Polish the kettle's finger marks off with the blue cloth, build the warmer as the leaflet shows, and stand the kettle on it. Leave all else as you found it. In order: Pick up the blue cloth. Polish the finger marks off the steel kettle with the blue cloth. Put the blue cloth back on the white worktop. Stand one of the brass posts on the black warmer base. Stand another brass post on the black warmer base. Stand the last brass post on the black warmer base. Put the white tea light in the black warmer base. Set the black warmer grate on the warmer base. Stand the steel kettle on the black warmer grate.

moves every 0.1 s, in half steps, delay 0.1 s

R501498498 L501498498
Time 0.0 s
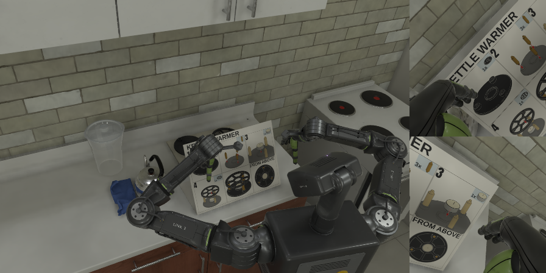C539 R596740530499600500479500598096t515488623i521606624m504606625r487607622l472604602e678709500 L511737500500600501522501402096t515512623i521394624m504394625r487393622l472396602e463725434

R501492498 L501492498
R502480497e500482500 L502478497e501482503
R502466497e500466500 L504464498e500466500
R503460499e500460500 L503460499e500460500
R503470499e500472500 L501470498e500470500
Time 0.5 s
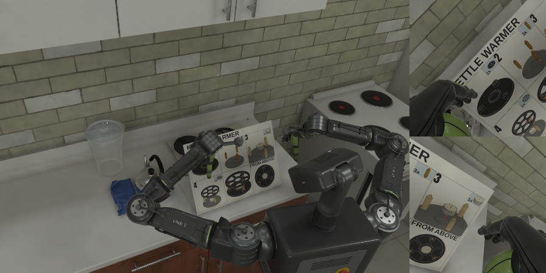C539 R596734530499600500479500598096t515488623i521606624m504606625r487607622l472604602e677703500 L512731500500600501522501402096t515512623i521394624m504394625r487393622l472396602e464719434

R501484498e500486500 Le500486500
R502496497e499498502
hold
hold
hold
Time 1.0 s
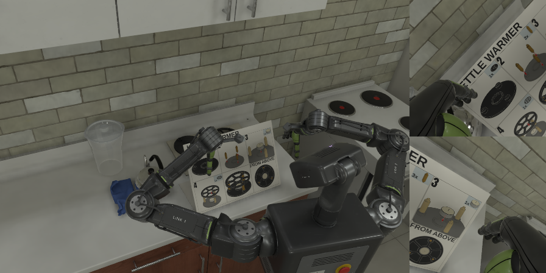C539 R596733530499600500479500598096t515488623i521606624m504606625r487607622l472604602e678701500 L511730500500600501522501402096t515512623i521394624m504394625r487393622l472396602e463717433

hold
R499496497500498500500
R492494495498492499500e494486499
R482490491496486495500e488468497
R474484489494480494500e483452494
R469478490493476496500e481440488
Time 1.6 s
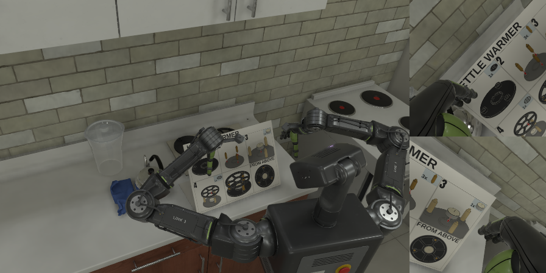C539 R593731529503600497469504595096t515488623i521606624m504606625r487607622l472604602e675695499 L511729500500600501522501402096t515512623i521394624m504394625r487393622l472396602e463717434

R469472493493476496500e478430482
R472464496495476497500e479422473
R474456500499478502500e479422466
R478450505502484504500e481426462
R485446509504488505500e482434461
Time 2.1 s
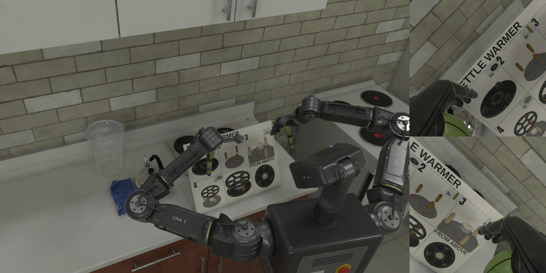C539 R585721529505600494451508587096t515488623i521606624m504606625r487607622l472604602e670674491 L511730500500600501522501402096t515512623i521394624m504394625r487393622l472396602e463717434

R490446513506490506500e487444461
R495454511507494507500e491458469
R497466508506498506500e495472478
R501482503e495486490
hold
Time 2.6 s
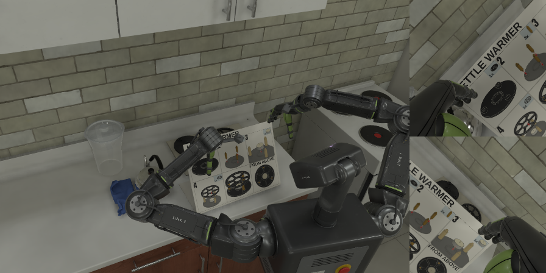C539 R582711532501600499446502584096t515488623i521606624m504606625r487607622l472604602e667664484 L511729500500600501522501402096t515512623i521394624m504394625r487393622l472396602e463717434

hold
hold
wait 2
R505496496
hold
R505496496
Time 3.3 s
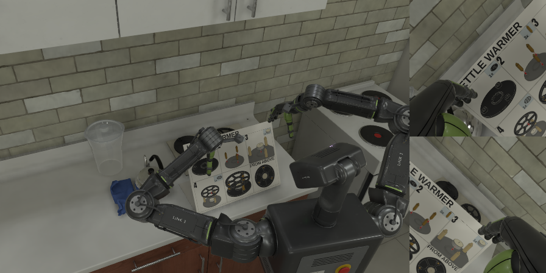C539 R583711532501600499446502584096t515488623i521606624m504606625r487607622l472604602e668664483 L511730500500600501522501402096t515512623i521394624m504394625r487393622l472396602e463717434

hold
hold
hold
B502501505
B507504516
B512508529
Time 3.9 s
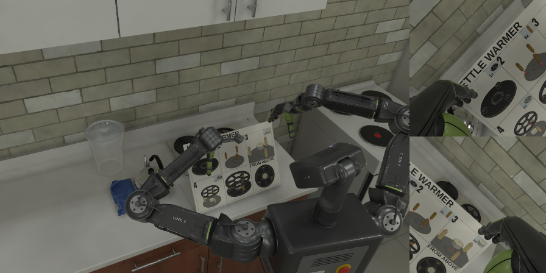C539 R581711532501600499445501584096t515488623i521606624m504606625r487607622l472604602e665664486 L510729500500600501523501403096t515512623i521394624m504394625r487393622l472396602e462717432

L496500502 B517512541
B522515551
B526518561
B528520568
B530521573
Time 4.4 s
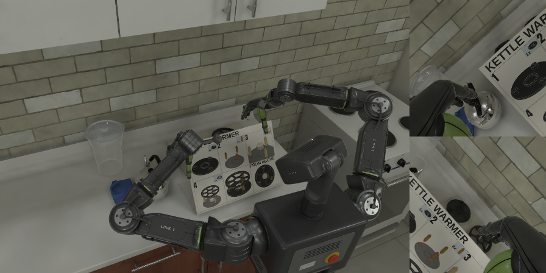C539 R548711537501600499431502572096t515488623i521606624m504606625r487607622l472604602e636664509 L484729492500600501540501409096t515512623i521394624m504394625r487393622l472396602e448717414

B531522575
B531522574
B530521573
B527520568
B524518560
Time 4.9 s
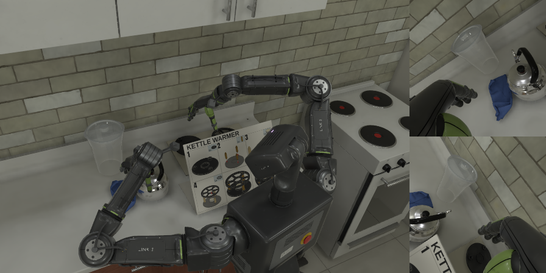C539 R497711531502600499413502550096t515488623i521606624m504606625r487607622l472604602e591664529 L449730471500600501564501423096t515512623i521394624m504394625r487393622l472396602e436717386

B521514551
B517511540
B512508527
B506504514
hold
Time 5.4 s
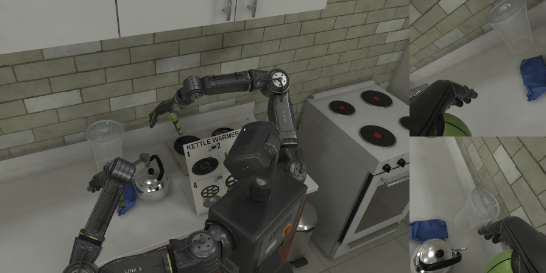C539 R471711522502600500407502536096t515488623i521606624m504606625r487607622l472604602e568664534 L432730454500600501575501434096t515512623i521394624m504394625r487393622l472396602e433717372

hold
hold
hold
hold
hold
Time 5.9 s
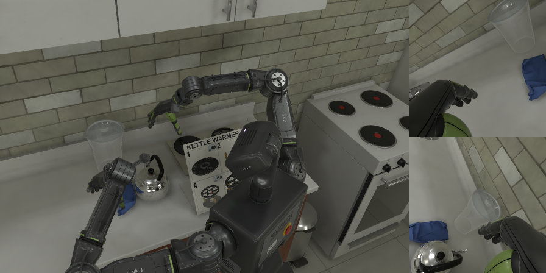C539 R471711522501600500407501536096t515488623i521606624m504606625r487607622l472604602e568664534 L433729454499600501575501434096t515512623i521394624m504394625r487393622l472396602e434717372

hold
hold
hold
hold
R497536510500484500500t500511501i500489501m500488500r500488500l500491504 L498524533500506500500t500489501i500511501m500512500r500512500l500509504
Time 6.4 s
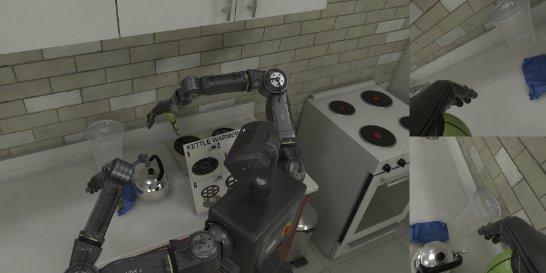C539 R471711522502600500407502536096t515488623i521606624m504606625r487607622l472604602e568664534 L432729454500600501575501434096t515512623i521394624m504394625r487393622l472396602e433717372

R493570516500468500500 L492550568500514500500
R493570520499464498500t500513501i500487500m500488500r500489500 L490562584500516500500i500511500m500512500r500511500
R497550514500464500500t500512500i500489500m500488500r500489500l501493503 L490560584500516500500t500495500m500505500r500505500l500504502
R499542509502462499500t500512500i500488500m500488500r500488500l501486503e495540526 L492558578501516502500t500494501m500502500r500503500
R500542506502462499500t500512500i500488500m500488500r500488500e492540523 L493556574501514502500t500484501i500507501m500504500
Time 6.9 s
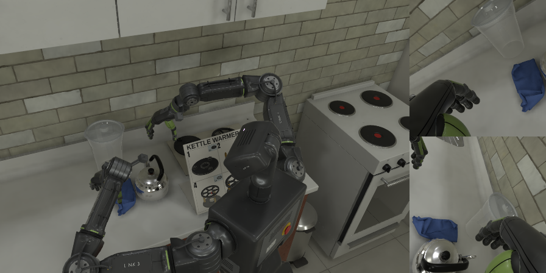C539 R469726526502600501400502507068t515505625i521588625m504589625r488590622l472593607e567676543 L429744473501600500567499425077t515500624i521408625m504408625r488407622l472405607e431725386

R498548507500464500500t500511500i500490500m500489500r500489500e488548524 L493558574501514502500t500499500i500501500m500501500l501502501
R495554510500464500500t500509500i500496500m500498500r500494500l500496500e485552523 L490558577503516501500i500499500
R494554513500464500500t500501500i500497500m500496500r500496500l500496500 L490558579503516501500l501500500
R497554514500464500500t500500499m500499500r500498500 L490558579500516500500
R496554512502462499500t501513498i500491499m500493499 L490558579500516500500l500499500
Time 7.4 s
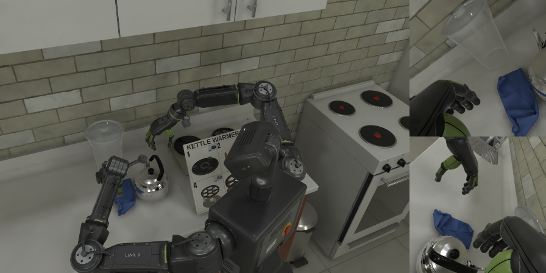C539 R467740529503600502404503472046t515517625i521577625m504578625r488577622l473579609e563690549 L426760494500600500555500416073t515497625i521409625m504409625r488408622l473407608e432733401

R497550510502466499500t500502500i500499500m500498500 L490558577503516501500
R499530503500478500500t500509499i500495499m500496499 L490558577503514501500
R502508499t499494501i500504500m500502500 L491554570503514501500
L495532543
hold
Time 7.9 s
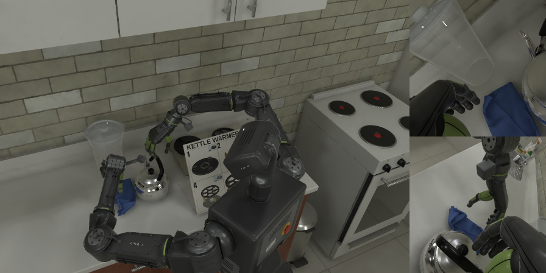C539 R466749531502600503412503453036t515522624i521573625m504574625r488576622l473578609e561697551 L423776514501600499543499410074t515498625i521409625m504409625r488408622l473408608e436738417

L502496499
L501496497501500502500
hold
hold
R499500498 L502496499
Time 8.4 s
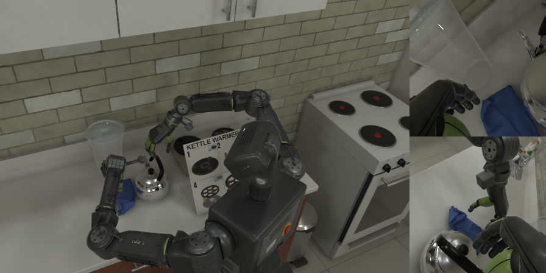C539 R466749530502600503412503454042t515518624i521575625m504576625r488576622l473578609e561697551 L423776515500600500543500410074t515498625i521409625m504409625r488408622l473408608e436738417

R499498498
R499498498
L501496497
hold
hold
R497518497 L501530497e502508499
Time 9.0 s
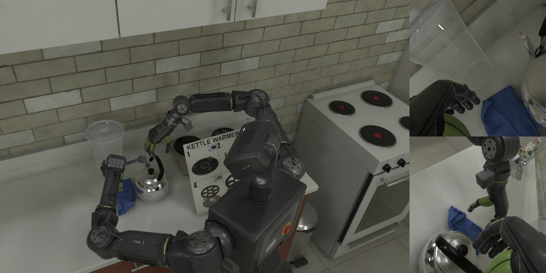C539 R466749531502600503411503454042t515518624i521575625m504576625r488576622l473578609e560697551 L423776515500600500543500410074t515498625i521409625m504409625r488408622l473408608e436738417

R492540497499502498500 L500560496
R490548497e482516498 L500566496
R492544497 L501556497502502499500
R494540496 L501536497
R499536496 L502520495500500500500
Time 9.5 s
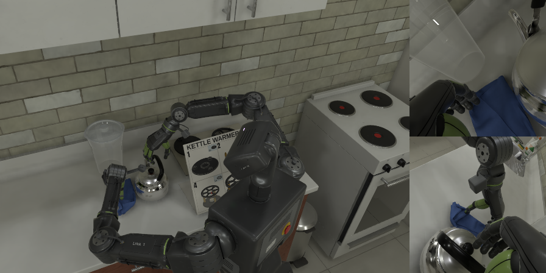C539 R464760530503600503411504454042t515518624i521575625m504576625r488576622l473578609e557702551 L423790515500600500542500409074t515498625i521409625m504409625r488408622l473408608e438744415

R501518497 L503510497
L504512499
R501498497 L502512499
L501512497
L501508497
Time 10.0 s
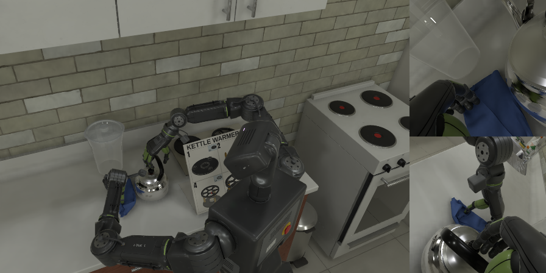C539 R463763530503600503411504454042t515518624i521575625m504576625r488576622l473578609e557703551 L423793515500600500542500409075t515498624i521409625m504409625r488408622l473408608e439746416

hold
hold
R499498498502500499500t500502500r500498500l500499500 Lt500498500i500501500m500501500r500501500l500502501
R492494497503500497500t500506500i500496500m500496500r500495500l500495500 Lt500494500i500505500m500505500r500505500l500505501
R484490493504500494500r500495500
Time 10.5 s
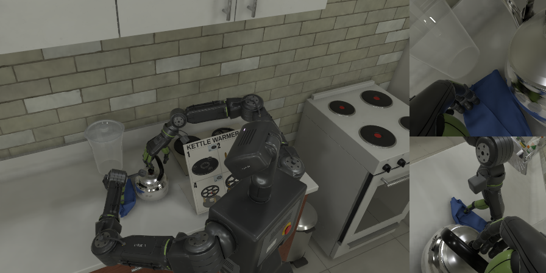C539 R463763530504600504411506454040t515520624i521575625m504575625r488574622l473577609e555703550 L423794515500600500542500409073t515499624i521410625m504410625r488409622l473410609e439746416

R479490491503500492500t500505500m500496500r500495500l500495500 Lt500493500i500505500m500505500r500505500l500505500
R481492490503500492500t500501500i500496500m500496500r500495500l500495500 Lt501493500i500505500m500505500r500505500l499504500
R486494491503500492500t500499500m500496501r500495500l500495500 Li500505500m500505500r500505500l499505500
R491498493502500495500t500499500i500496501m500496501r500494500l500495500 Lt501493501i500505500m500505500r500505500l500505500
R493500492502500495500i500496501m500495500r500494500l500495500 Lt500493501i500505500m500505500r500505500l500505500
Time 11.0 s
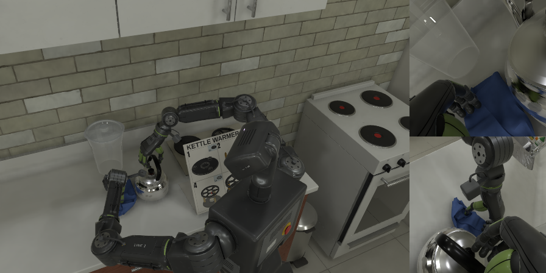C539 R458762528511599507412513455032t514522625i521569625m504568626r488566622l473568609e548701547 L423794515500600500542500409059t515492624i521418625m504418625r488417622l472419609e439746416

R493500494502502495500i500496500m500494499r500494500l500495500 Li500505500m500505500r500505500l500505500
R491500493502500495500i500493500m500494500r500494500l500495500 L501506497i500505500m500505500r500505500l500505500
R493500494502500495500i500493500m500495500r500494500l500495500 Lt501496500i500505500m500505500r500505500l500505500
R496500495i500494500m500495500r500494500l500495500 Lt501496500i500505500m500505500r500505500l500505500
Ri500493500m500494500r500494500l500495500 Lt501495500i500505500m500505500r500505500l500505500
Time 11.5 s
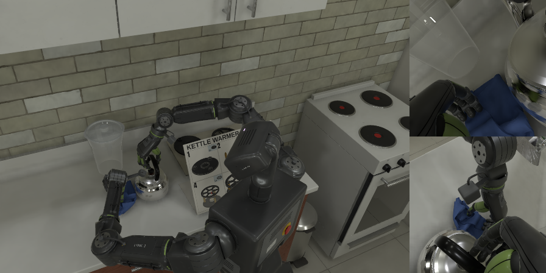C539 R456762527516598508412518455023t514522625i521560626m504560625r488556622l472561609e543701544 L423794515500600500542500409047t515488624i521425625m504426625r488425622l472427609e439746416

Ri500493500m500495500r500495500l500495500 Lt500495500i500505500m500505500r500505500l500505500
Ri500493500m500495500l500495500 L501504497t500495500i500505500m500505500r500505500l500505500
Ri500494499m500494500l500495500 L501492497t500494500i500505500m500505500r500505500l500505500
Rt501508499i500497498m500499499r500497500l500495500 L501476497i500505500m500505500r500505500l500505500
Rt501517497i499494497m500499498 L502452499t500494500i500505500m500505500r500505500l500506500
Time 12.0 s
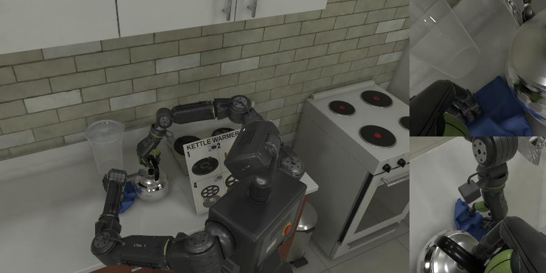C539 R456763527516598508412518455013t515523625i521550625m504552625r488551622l472553609e543701544 L423792515500600500542500409033t515481624i521433625m504434625r488433622l472435609e438745416

Rt502526492i499491495m500497497 L502430499t500495500i500505500m500505500r500505500l500506500
Rt503526490i499489494m500495497 L503420497t500495500i500505500m500505500r500505500l501506500
Rt502520492l501497499 L503426497t500495500i500505500m500505500r500505500l501506500
Ri499487495m500496499r500498500 L504454499t500494500i500505500m500505500r500505500l500506500
Rt501517494l502497499 L502484499t500494500i500506500m500505500r500505500l500505500
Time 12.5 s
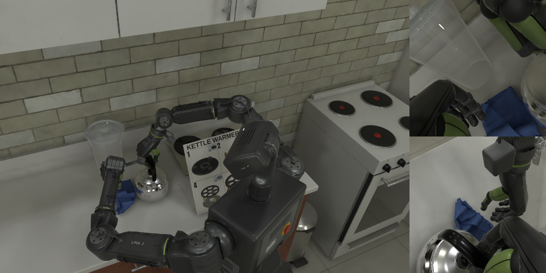C539 R456763527516598508412518455000t516537622i521549623m504547622r488548622l472551609e544700544 L423775514500600500542500409018t515474624i521441626m504441625r488441622l472444609e436738416

Rt501518493i499485494l502497499 Lt500494500i500506500m500505500r500505500
Rt500519493i497484493m500499500 Lt500494500i500506500m500505500r500505500
Lt500494500i500506500m500505500r500505500
Lt500494500r500504500
L504498499t500494500
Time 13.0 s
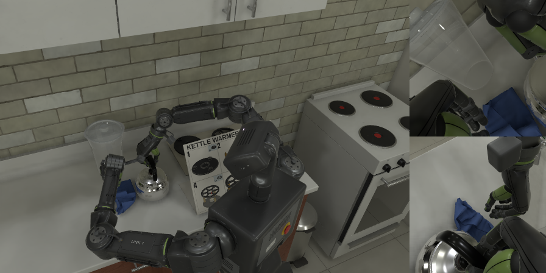C539 R456763527516598508412518455000t516535622i522549625m504545622r488547622l472551609e544700544 L423775515500600500542500409001t515465624i521449626m504449625r488448622l472447609e436738416

R504494499 L506498498t500494500
Lt500494500
Lt500495499i500502499m500501500
Lt502486495i499508497m500504498
hold
Ri497483492 Lt501494497i500505498m500501499
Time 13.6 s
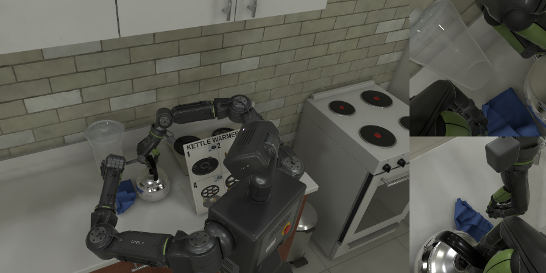C539 R456762527516598508412518455000t516535622i522549625m504545622r488547622l472551609e544700544 L423775514500600500542500409000t515458624i521449626m504451625r488449622l472447609e436738416

Lt501498499i500503499
hold
Lt500498499i500502499m500499500
Lt500507501i500493501m500491502r499491501l498492502
Lt500523502i502474503m499475503r499478502l497481503
Lt501531501i502464501m500467501r500468500l500469500
Ri497482491l503497499 Lt500528500i499477499m500476499r501476499l501474498
Li498486497m501486498
